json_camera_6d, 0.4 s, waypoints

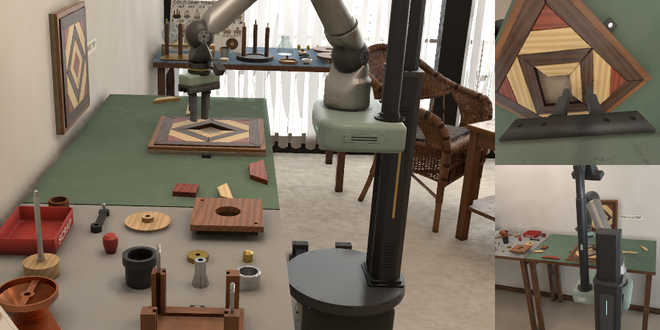R -133 -135 1884, -3 94 33, -71 21 -68, 30. Base. Camera 569, 3 -94 -33
{"arm": {"position": [-0.133, -0.135, 1.884], "rotation": [0.708, 0.251, -0.660, -0.705, 0.211, -0.677], "gripper": 0.030}, "base": [0.000, 0.000, 0.000]}

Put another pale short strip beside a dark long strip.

{"arm": {"position": [-0.133, -0.135, 1.884], "rotation": [0.708, 0.249, -0.661, -0.705, 0.211, -0.677], "gripper": 0.030}, "base": [0.000, 0.012, 0.000]}
